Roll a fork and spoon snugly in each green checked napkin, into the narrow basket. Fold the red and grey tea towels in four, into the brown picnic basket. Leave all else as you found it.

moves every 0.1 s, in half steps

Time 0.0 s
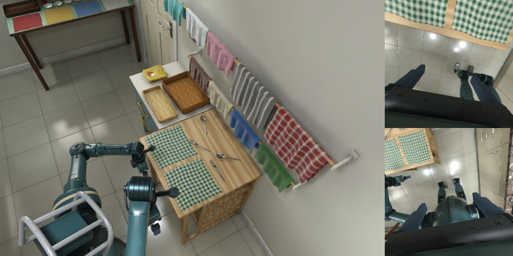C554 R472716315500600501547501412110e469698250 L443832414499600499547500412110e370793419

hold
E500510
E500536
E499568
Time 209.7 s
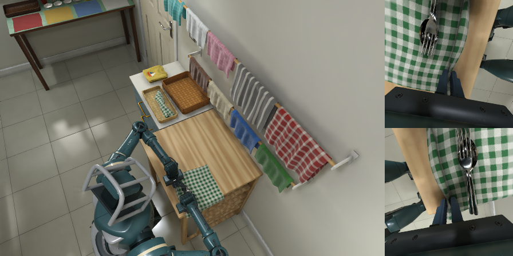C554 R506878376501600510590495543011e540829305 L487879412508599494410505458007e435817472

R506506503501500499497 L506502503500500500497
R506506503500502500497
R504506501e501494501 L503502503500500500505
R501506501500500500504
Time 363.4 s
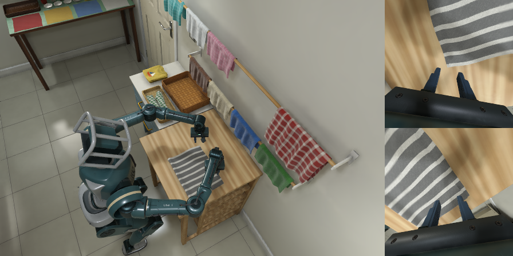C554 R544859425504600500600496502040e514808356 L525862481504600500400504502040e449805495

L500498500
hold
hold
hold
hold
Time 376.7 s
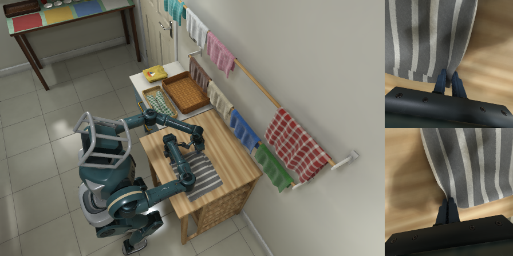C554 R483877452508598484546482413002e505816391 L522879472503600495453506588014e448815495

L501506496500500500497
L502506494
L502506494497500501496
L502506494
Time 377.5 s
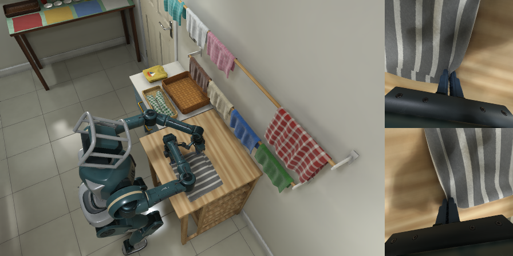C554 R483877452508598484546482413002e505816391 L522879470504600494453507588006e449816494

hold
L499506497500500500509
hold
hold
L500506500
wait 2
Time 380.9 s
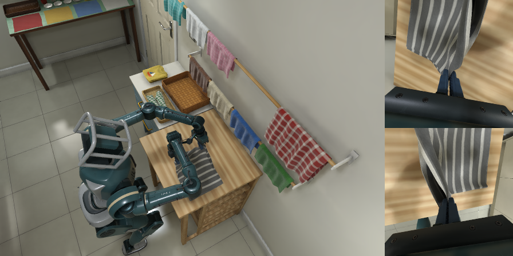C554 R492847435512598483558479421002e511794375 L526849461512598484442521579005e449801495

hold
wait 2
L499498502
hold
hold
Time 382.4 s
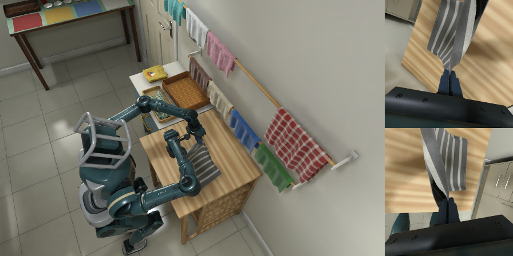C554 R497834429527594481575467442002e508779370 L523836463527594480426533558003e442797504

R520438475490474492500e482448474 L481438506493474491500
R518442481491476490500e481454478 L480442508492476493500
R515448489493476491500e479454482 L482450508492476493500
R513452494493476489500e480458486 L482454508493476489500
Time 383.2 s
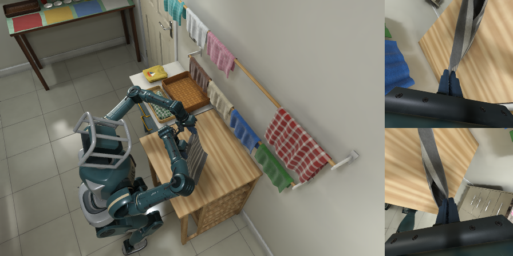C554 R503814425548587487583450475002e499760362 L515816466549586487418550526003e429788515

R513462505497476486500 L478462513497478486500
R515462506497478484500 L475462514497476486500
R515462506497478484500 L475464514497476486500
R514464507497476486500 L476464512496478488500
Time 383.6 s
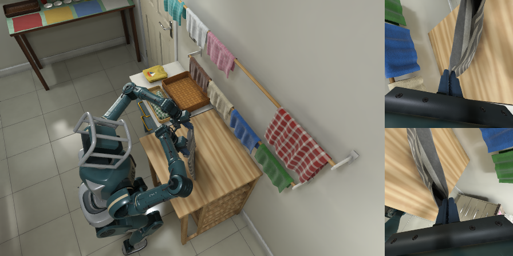C554 R506806426559580494580441490002e497757360 L509808469559580494420559510003e423785519

R514466507499476487500 L478464513496478488500
R514466507499476487500 L478464513497476486500
R512466509497478486500 L479466511499476487500
R513464511499478487500 L477464511500478487500
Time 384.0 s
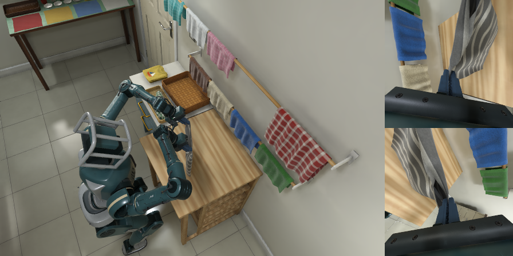C554 R509799428567574503574433504002e496756356 L505800472567574504426567496003e418782520

R512462513503480486500 L477464511503480486500
R514462514505480487500 L477462511503480486500
R513460518503480486500 L477460511503480486500
R514460520503480486500 L475460510503480486500
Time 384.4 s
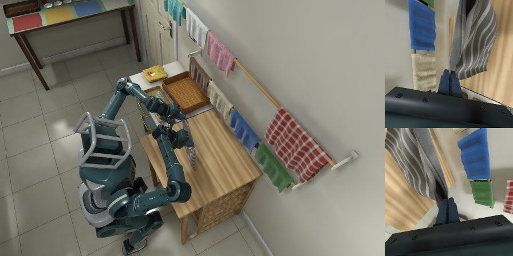C554 R511790432573567516566426513002e495755353 L500792474573567516434574487003e414778521

R513460522506480485500e492492486 L475462510503480486500
R513464522506482485500e496496488 L477462511505482487500
R511466521503482486500e505508491 L479464509505482487500
R509472521503480486500 L482470508503480486500
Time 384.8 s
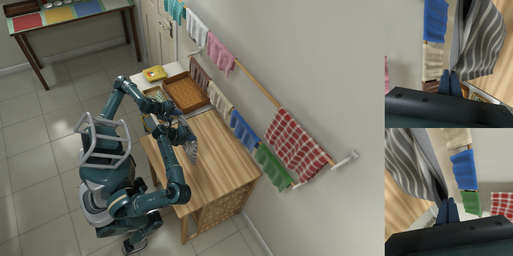C554 R514783436576559528556419519002e495755351 L495784477576559528444581481003e411773520

R506474517505480487500 L485476507503480486500
R504480512505480487500 L487482506505480487500
R503486510503482486500 L492486505505482487500
R502494505502488490500 L499492504503488493500
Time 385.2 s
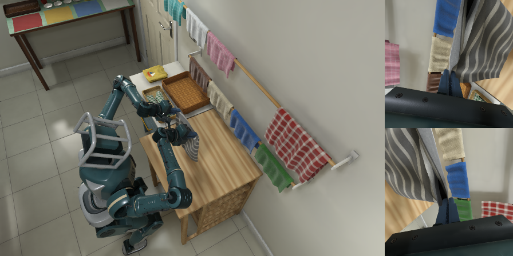C554 R515779439577551539546414523002e496757347 L493781478577551539454586477003e412770518

L499498502
hold
R500500500
hold
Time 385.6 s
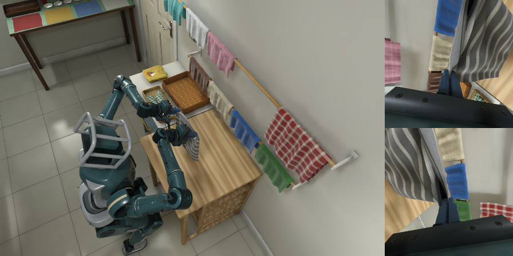C554 R515779439577550541544413524002e497757346 L493780478576550541456586476003e412770517

hold
hold
L501502498
hold
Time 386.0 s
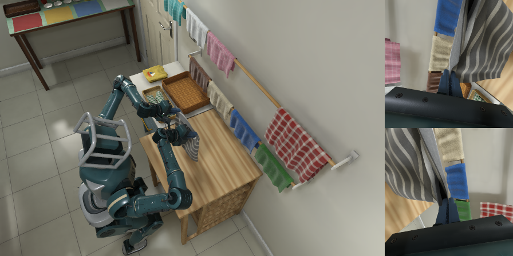C554 R515779439577550541544413524002e496757346 L493781478576550541455586476003e412770517

hold
hold
E503500
E521498
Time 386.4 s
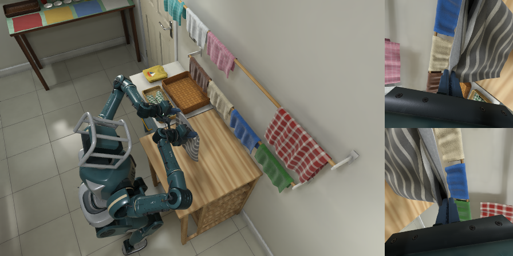C554 R515779439577550541544413524002e496757346 L493781478576550541455586477003e412770517

E548495
E572493
E576492
E556494
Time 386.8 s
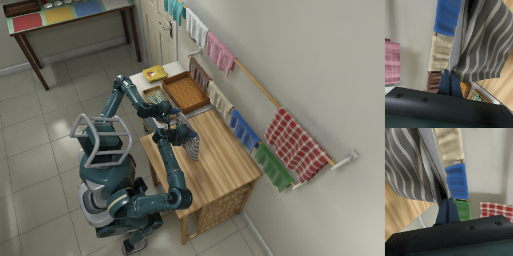C554 R515779439577550541544413524002e496757346 L493781478576550541455586477003e412770517

hold
hold
hold
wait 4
B500501500
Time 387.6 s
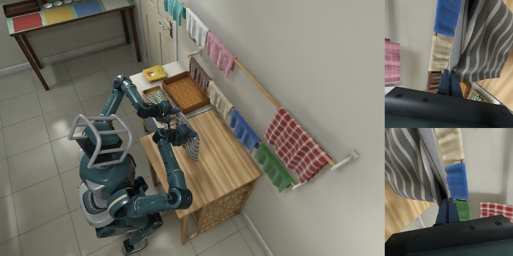C554 R515779439577550541544413524002e496757346 L493781478576550541455586477003e412770517

B500503500
B500506500
B500510500
B500513500
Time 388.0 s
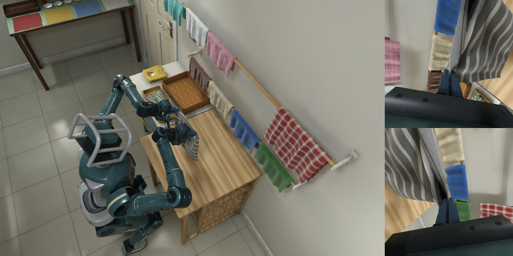C554 R514779441577550541544413524002e495757348 L492781480576550541455586477003e411770519

B500515500
B500517500
B500520500
B500523500
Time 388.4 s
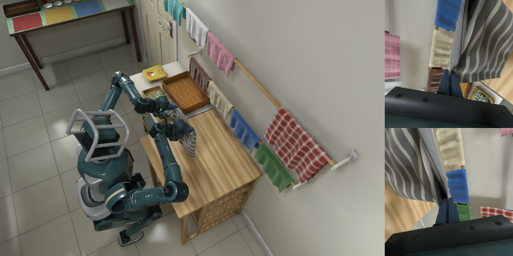C554 R510779447577550541544413524002e492757355 L488781486576550541455586477003e408770526

B500526500
B500527500
B500529501
B500531501
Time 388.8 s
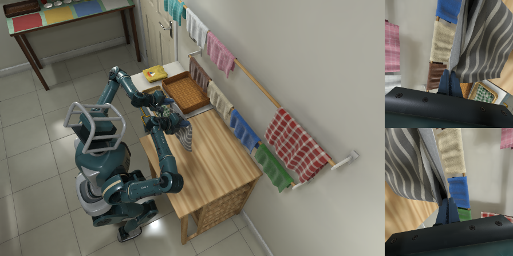C554 R505779457577550541544413524002e486757365 L483781496576550541455586477003e402770536

B500533500
B500535500
B500537500
B500537500
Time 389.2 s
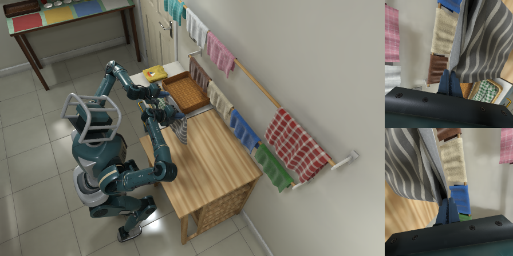C554 R497779471577550541544413524002e479757378 L475781509576550541455586476003e395770549

B500538500
B499539500
B499540500
B500541501
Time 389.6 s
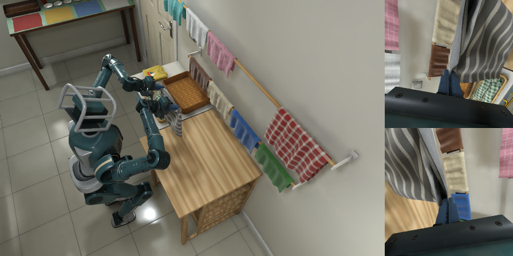C554 R489779485577550541544413524002e471757392 L467781524576550541455586476003e387770563

B500541501
B500541500
B500540500
B500540500
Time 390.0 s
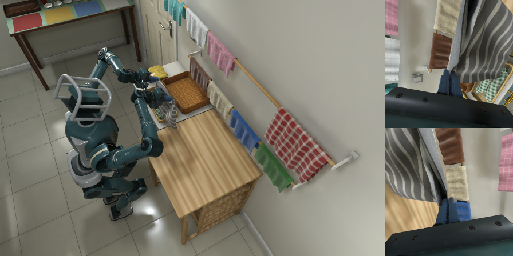C554 R481779501577550541544413524002e463757408 L459781539576550541456586476003e378770579

B500539500
B500539500
B500537500
B500537500
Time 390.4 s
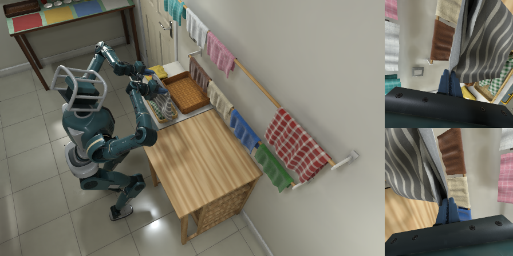C554 R473779515577550541544413524002e455757422 L451781554576550541456586476003e370770593

B499535501
B499533501
B500531500
B500530500
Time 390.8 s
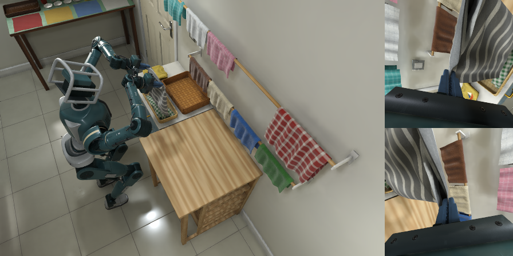C554 R466779528577550541544413524002e448757435 L444780566576550541456586476003e363770606

B500528500
B500525500
B500523500
B500520500
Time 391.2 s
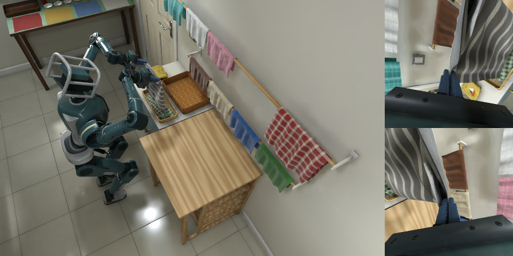C554 R461779537576550541544413524002e443757445 L438781576576550541456586476003e358770615

B500518500
B500515500
B500513500
B500509500
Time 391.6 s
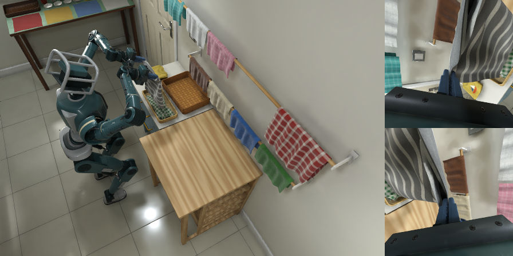C554 R457779543576550541544413524002e439757451 L435781582576550541456586476003e355770621

B500506500
B500503500
B504502500
B515500500
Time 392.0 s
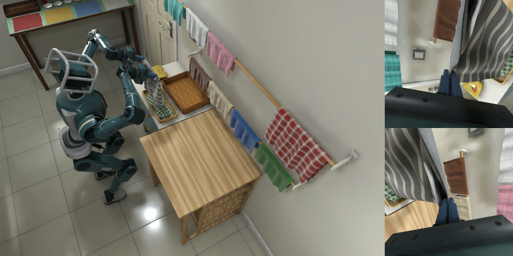C554 R456779545577550541543413524002e439757452 L434780584576550541456586476003e354770623

B529500501
L506502502 B536500501
B531500500
R497498500500500500500 B517500500
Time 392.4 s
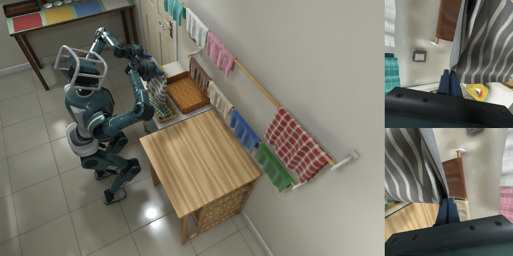C554 R468779552576550541544413524002e450757459 L446781590576551541455586476003e365770629

L495496496500500497500
hold
hold
hold
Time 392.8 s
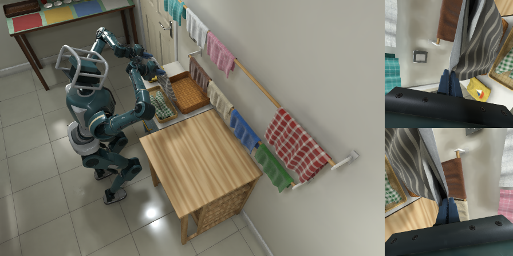C554 R468779552576550541544413524002e451757459 L446780590576550541456587476003e366770630

hold
hold
hold
hold
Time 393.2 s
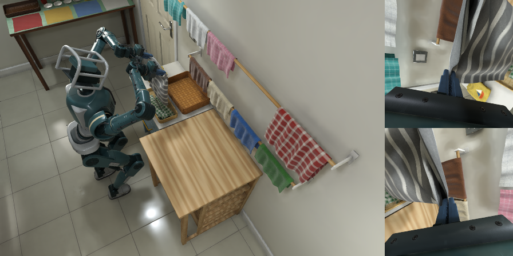C554 R469779552576550541544413524002e451757459 L447780590576550541456587476003e366770630

E499501
E487505
E466511
E451516
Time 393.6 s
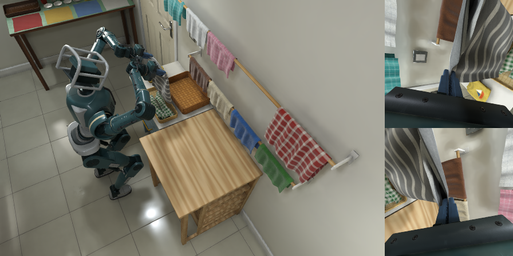C554 R469779552576550541544413524002e451757459 L447780590576550541456587476003e366770630

E454515
hold
hold
hold
